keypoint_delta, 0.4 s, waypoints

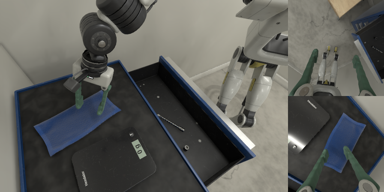R -157 431 273, -25 95 -19, -96 -21 19, 55. L 583 338 169, 2 100 8, -96 0 27, 124. Camera 668, 5 80 60, 100 -6 0

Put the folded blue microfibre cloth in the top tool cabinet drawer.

R515501523534504553528512478 L500500500
